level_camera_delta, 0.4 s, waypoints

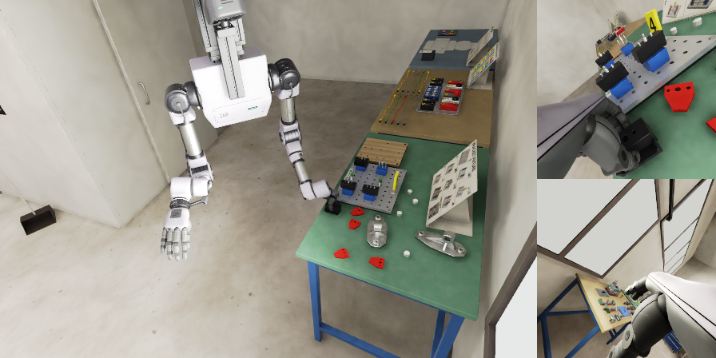R -375 747 665, -5 84 -54, 15 -53 -83, 96, tips 15 -12 123, 26 105 124, 5 106 125, -16 106 122, -40 102 103. L 193 1145 1234, 0 100 -1, -51 -1 -86, 33, tips 15 -23 124, 22 -70 126, 5 -70 125, -11 -40 66, -27 -38 59. Base. Camera 1152, -8 60 80, 99 13 0

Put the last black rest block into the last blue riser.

L500500500500500500479t503473492i499517495m500515494r500500497l500500497
